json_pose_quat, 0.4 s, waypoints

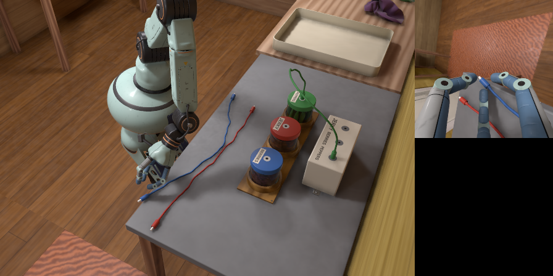R 193 -418 54, -28 -65 -71, 28 65 -70, 30, tips 0 -23 147, 20 12 147, -20 11 147. Base. Camera 775 -1044 1106, -34 61 -71, 88 48 0
{"arm": {"position": [0.193, -0.418, 0.054], "rotation": [0.076, -0.188, -0.906, 0.372], "gripper": 0.030, "thumb": [0.000, -0.023, 0.147], "index": [0.020, 0.012, 0.147], "middle": [-0.020, 0.011, 0.147]}, "base": [0.000, 0.000, 0.000]}

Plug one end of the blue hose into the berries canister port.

{"arm": {"position": [0.211, -0.444, 0.026], "rotation": [0.072, -0.166, -0.910, 0.373], "middle": [-0.019, 0.012, 0.147]}}
